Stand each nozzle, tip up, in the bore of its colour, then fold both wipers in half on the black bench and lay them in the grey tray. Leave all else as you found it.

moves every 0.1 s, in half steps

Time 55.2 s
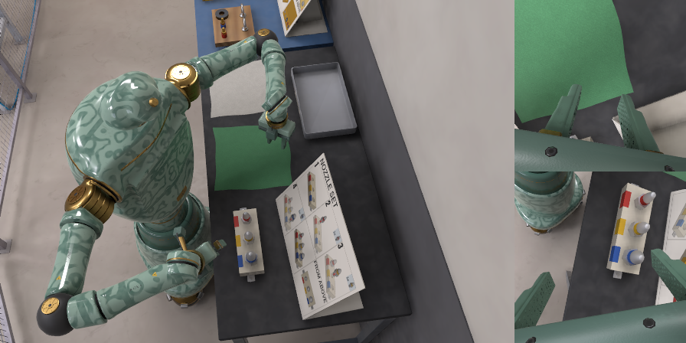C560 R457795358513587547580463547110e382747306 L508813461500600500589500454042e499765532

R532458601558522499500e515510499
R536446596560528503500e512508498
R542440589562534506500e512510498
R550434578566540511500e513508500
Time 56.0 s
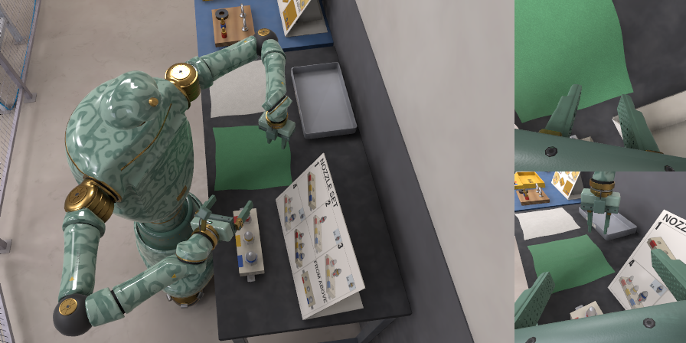C560 R477772389544528585589473463110e390750306 L508813461500600500589500454042e499765532

R575474493564560546500e518518500
R574496477561562552500e518516500
R569514464559564557500
R561532453557566563500
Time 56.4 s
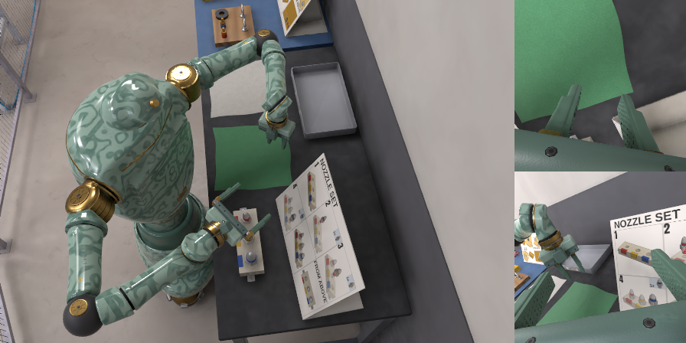C560 R492770385571514568564527428110e395753306 L508813461500600500589500454042e500766532

R552540439556566565500e512512501
R540546430556568568500e510508502
R524550424557572570500e504502500
R504552426554572569500e503498501
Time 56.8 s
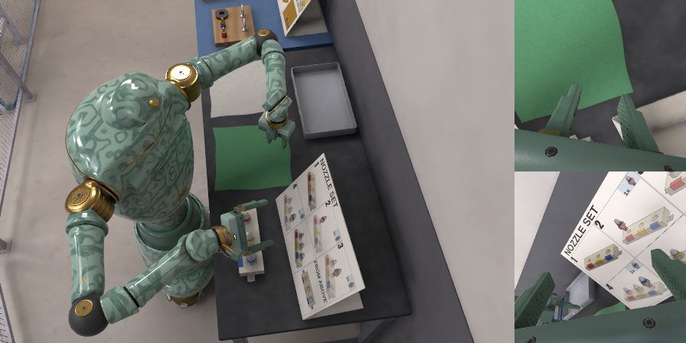C560 R501778374586528542511570430110e397754307 L508813461500600500589500454042e499765532

R486556433550570566500e503498501
R468560442545566565500e503498501
R454560454540564565500e505494502
R440556463535560563500e505496502
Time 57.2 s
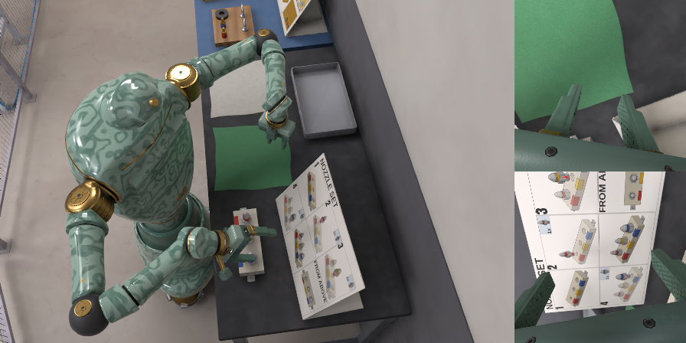C560 R496791360577562514442577474110e397753307 L508813461500600500589500454042e499765532

R430548473529554559500e503496501
R423542482524550555500e503500501
R421532487518544552500e503498501
R421526491514540549500e506496503
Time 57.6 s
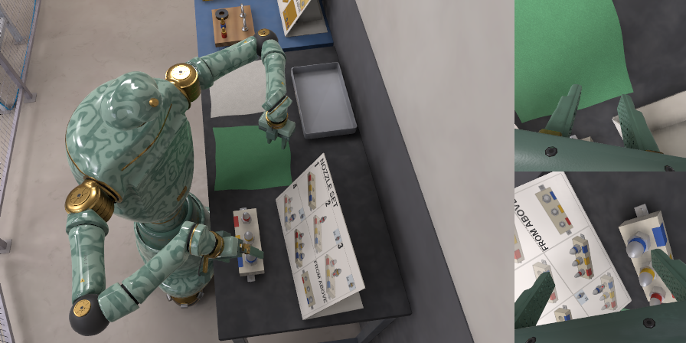C560 R481801355550586504414550513110e397753307 L508813461500600500589500454042e499765532

R423516495511534546500e506496503
R427508498506528542500e506494503
R434504498504524538500e505496502
R441500499501520533500e505496502
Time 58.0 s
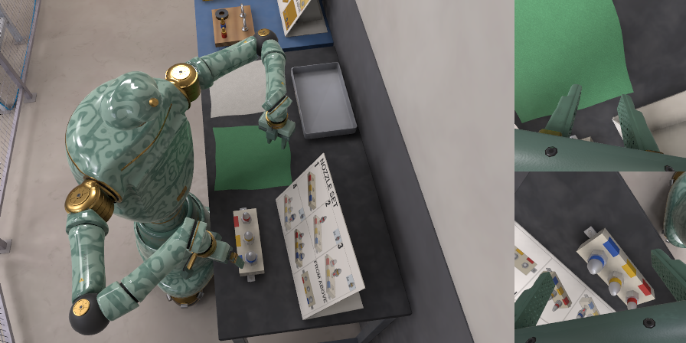C560 R466803355523597502409521534110e397753307 L508813461500600500589500454042e499765532

R448496500501516529500e503498501
R454494499499514525500e503496501
R463494499499512521500e503496501
R470496500499508516500e503500501
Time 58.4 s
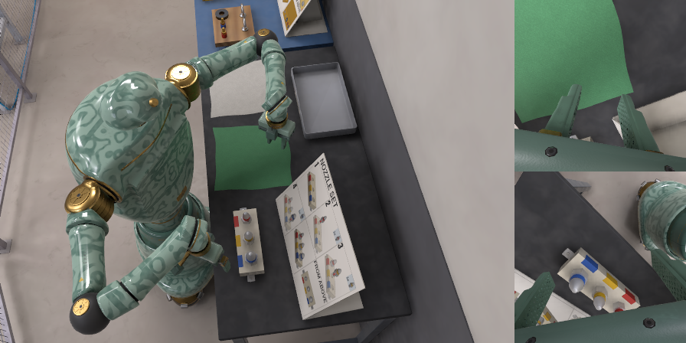C560 R456803354506600501410505544110e398752307 L508813461500600500589500454042e499765532

R479494499499504512500e503500501
R484496499499502507500e500500500
hold
hold
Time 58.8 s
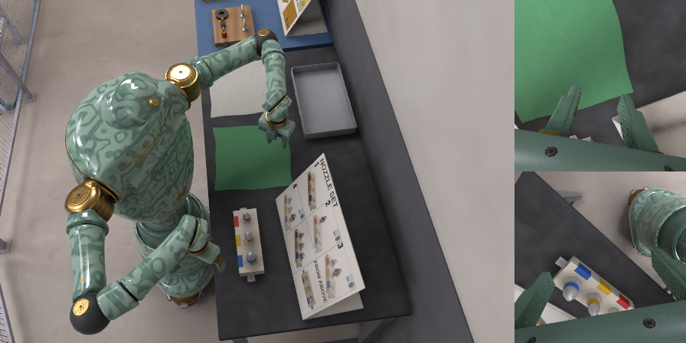C560 R453802354500600500411500546110e398752307 L508813461500600500589500454042e499765532

hold
B500501502
B498506509
B496514519
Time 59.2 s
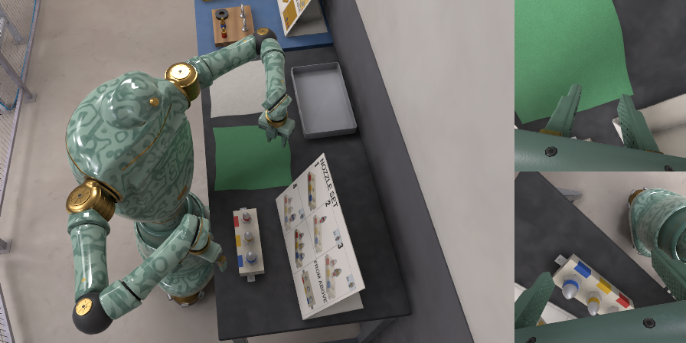C560 R455802356500600500410500544110e399752308 L508813463500600500590500456042e499765533

B494522531
B492530543
B489537553
B487542560
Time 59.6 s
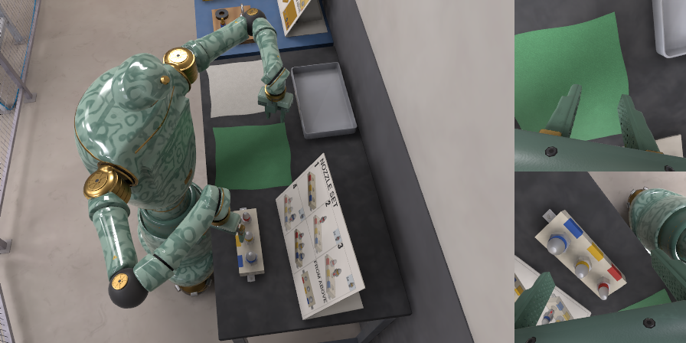C560 R468802379500600500405500532110e417752322 L507813493500600500595500468042e490765558

B486545565
B485548569
B485549571
B485549571
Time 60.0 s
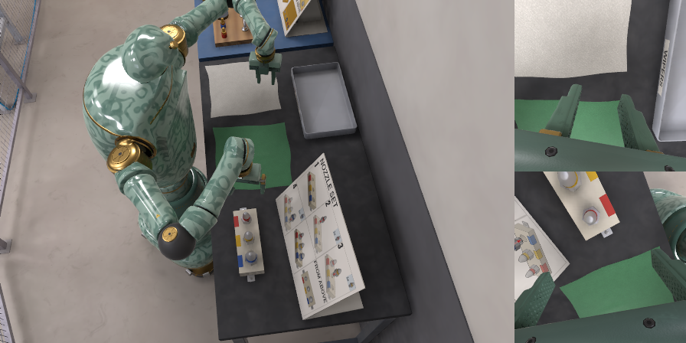C560 R483802417500600500401500513110e443752350 L498813536500600500599500488042e468765595

B485547568
B486544563
B488539556
B491533548
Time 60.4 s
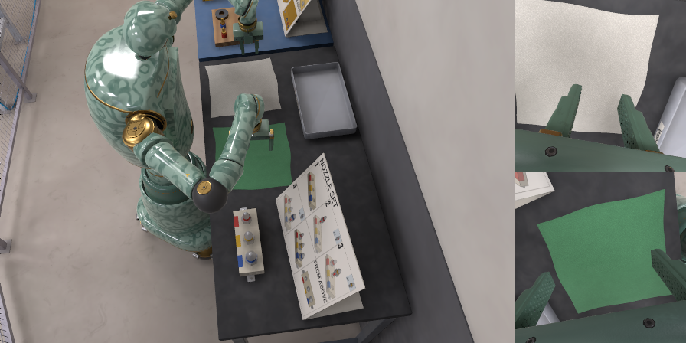C560 R488802449500600500400500497110e463752381 L484813569500600500600500504042e441765626

B493526537
B495519526
B497510514
hold
